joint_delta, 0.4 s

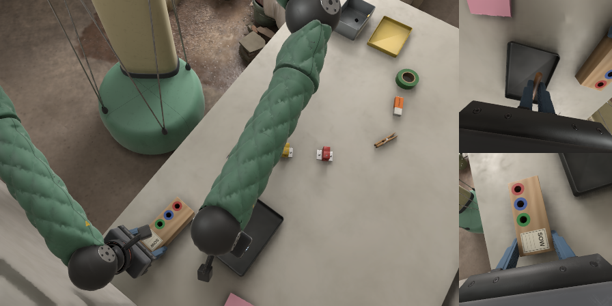R joints 55 -7 -61 39 -107 86 -102, 836 227 28, -38 32 -87, 65 76 0, 60. L joints 45 42 -52 79 55 -99 -9, 827 417 84, -15 12 -98, -58 -82 -1, 11. Torso joints 865. Camera 986 419 924, -40 -1 -92, -2 100 0

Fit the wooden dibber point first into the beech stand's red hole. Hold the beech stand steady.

R501498501494502500496490 L432551574637521608571489
